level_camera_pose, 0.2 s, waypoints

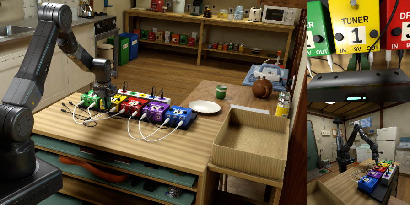R -200 669 1606, 9 97 21, 93 -1 -37, 10. Base. Camera 720, 2 37 93, 100 -5 0
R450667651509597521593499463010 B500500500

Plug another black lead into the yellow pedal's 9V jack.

R450667652510597524593499464000
